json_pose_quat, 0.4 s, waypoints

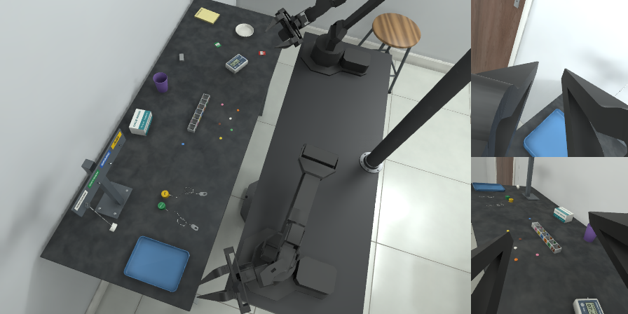R 289 -287 240, 55 83 -8, 76 -47 45, 66. L 231 625 274, 82 56 -10, 57 -81 15, 22. Camera 180 661 1073, 9 -45 -89, -95 -31 6
{"right": {"position": [0.289, -0.287, 0.240], "rotation": [0.174, -0.550, -0.487, -0.656], "gripper": 0.066}, "left": {"position": [0.231, 0.625, 0.274], "rotation": [0.149, -0.689, -0.270, -0.655], "gripper": 0.022}}

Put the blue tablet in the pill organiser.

{"left": {"position": [0.297, 0.559, 0.279], "rotation": [-0.017, -0.763, -0.116, -0.636]}}
